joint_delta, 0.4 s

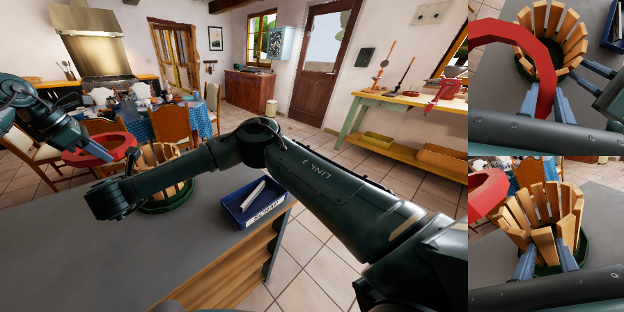R joints 94 -6 -105 84 -143 88 107, 556 92 157, 86 -11 -51, -13 -99 -1, 36. L joints 80 31 -49 67 -98 99 -36, 604 189 234, 16 -40 -90, -92 -38 0, 26. Torso joints 404. Base. Camera 113 -31 491, 78 -29 -56, -35 -94 0

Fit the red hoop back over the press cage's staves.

R519500522563518560520529 L512481495520497502537474 B500500500
